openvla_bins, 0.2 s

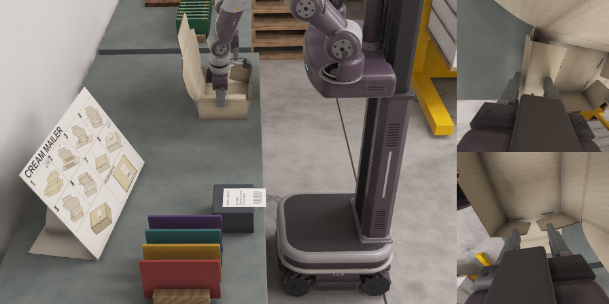R -6 -330 2194, 3 81 58, -100 -1 7, 57. L -23 -183 2011, 3 70 72, 4 -72 70, 49. Base. Camera 1103, -3 -81 -58

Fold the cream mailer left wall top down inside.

128 132 129 128 126 127 124 128 128 128 128 128 128 134 128 128 128
